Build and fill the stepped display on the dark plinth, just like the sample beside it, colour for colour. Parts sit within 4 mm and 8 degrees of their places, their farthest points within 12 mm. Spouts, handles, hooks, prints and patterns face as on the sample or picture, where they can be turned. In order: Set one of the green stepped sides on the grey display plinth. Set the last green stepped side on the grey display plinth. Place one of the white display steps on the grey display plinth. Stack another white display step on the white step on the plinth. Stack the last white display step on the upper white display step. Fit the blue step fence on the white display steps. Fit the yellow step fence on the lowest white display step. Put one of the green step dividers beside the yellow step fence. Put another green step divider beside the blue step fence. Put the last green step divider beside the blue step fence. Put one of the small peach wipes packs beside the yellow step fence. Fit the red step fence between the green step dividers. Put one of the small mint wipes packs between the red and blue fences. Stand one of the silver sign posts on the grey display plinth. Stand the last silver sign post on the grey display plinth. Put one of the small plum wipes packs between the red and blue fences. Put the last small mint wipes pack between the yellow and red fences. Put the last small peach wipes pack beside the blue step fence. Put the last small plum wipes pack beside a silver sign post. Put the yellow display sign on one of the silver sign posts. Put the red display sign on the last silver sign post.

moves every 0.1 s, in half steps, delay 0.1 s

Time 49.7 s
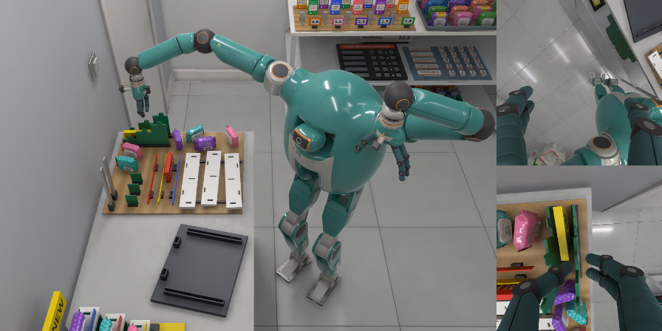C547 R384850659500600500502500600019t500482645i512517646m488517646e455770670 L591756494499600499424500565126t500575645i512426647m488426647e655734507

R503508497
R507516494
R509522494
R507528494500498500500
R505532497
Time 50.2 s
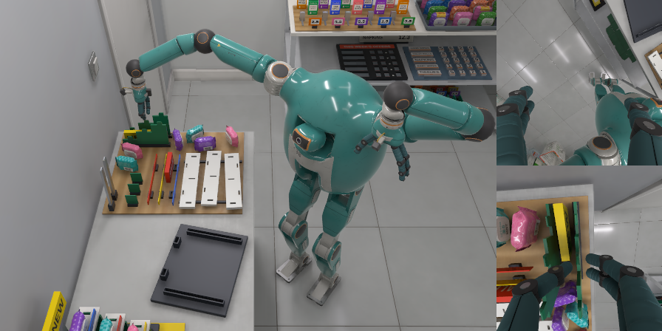C547 R386853658500600500502500600019t500482645i512517646m488517646e455770670 L591756494499600499424500565126t500575645i512426647m488426647e655734507

R503540497
R502546498
R500538498
R500524500t500504500i500496500m500496500
R500512500t500505500i500495500m500495500
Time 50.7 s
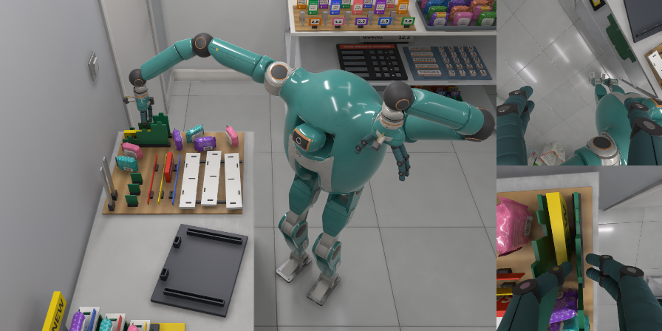C547 R387864658500600500501500600019t500482645i512517646m488517646e453774668 L591756494499600499424500565126t500575645i512426647m488426647e655734507

Rt500505500
Rt500505500i500495500m500495500
Rt500505500i500495500m500495500
Rt500505500i500495500m500495500
Rt500501500i500495500m500495500
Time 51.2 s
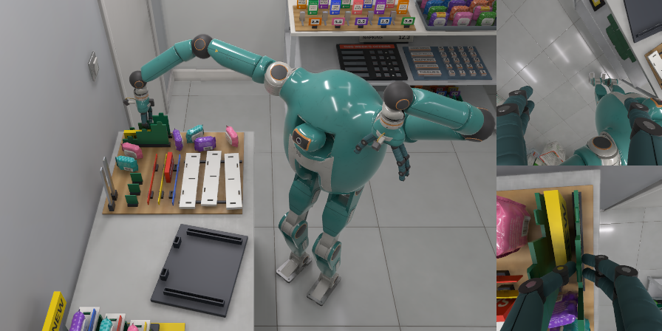C547 R387865658500600500501500600005t500489646i512511647m488511647e453774668 L591756494499600499424500565126t500575645i512426647m488426647e655734507

Rt500511494i500492496m500492496
Rt500522487i500484491m500484491
Rt500530480i500478487m500478487
R500498500t500528482
R500490500
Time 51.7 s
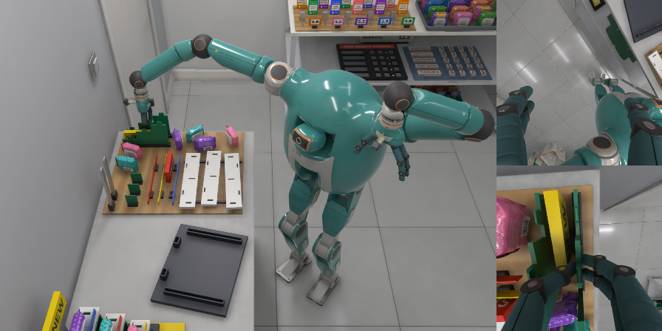C547 R387865658500600500501500600000t500491644i512508646m488508646e453774668 L591756494499600499424500565126t500575645i512426647m488426647e655734507

R500476500
R500456500
R502438500
R502426500
R503418497
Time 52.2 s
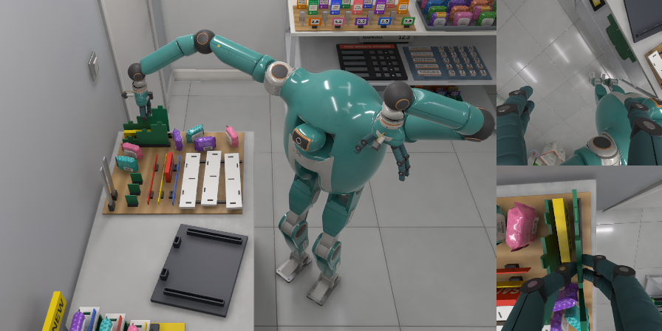C547 R386854658500600500501500600000t500491644i512508646m488508646e455771670 L591756494499600499424500565126t500575645i512426647m488426647e655734507

R506408492500496500500
R511400485500490500500
R518404469500480498500
R528418451500470498500
R539446428502456500500
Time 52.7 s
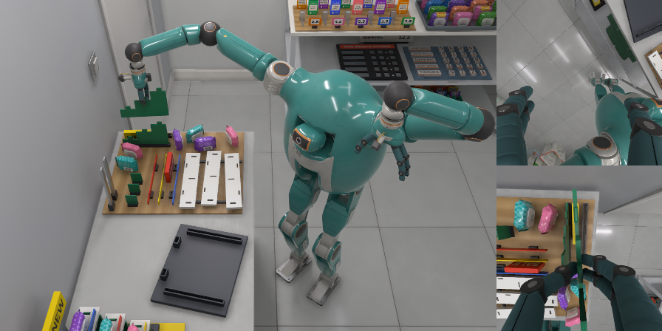C547 R389829652500600500490500599000t500492644i512508646m488508646e460765676 L591756494499600499424500565126t500575645i512426647m488426647e655734507

R547472409502446500500
R553492398500438500500
R558506393500434500500
R559516390502434500500
R559522390502434500500e484494467
